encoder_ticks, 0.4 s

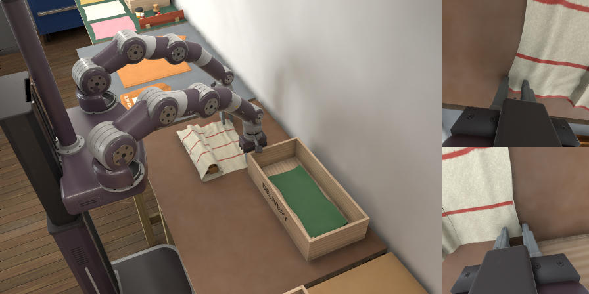R joints -21 75 23 38 0 44 -70, 548 -3 814, 0 0 -100, 100 0 0, 30. L joints 10 68 31 41 0 40 -100, 553 277 813, 0 0 -100, -100 0 0, 28. Torso joints 799. Base. Camera 67 -1070 1923, 24 71 -66, 93 -37 -6
1812,2901,2309,2478,2050,2549,1257,30,2162,2822,2403,2510,2046,2504,911,28,799,0,0,2048

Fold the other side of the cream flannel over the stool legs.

1811,2898,2314,2483,2049,2543,1258,21,2162,2816,2411,2517,2046,2494,911,21,798,0,0,2048
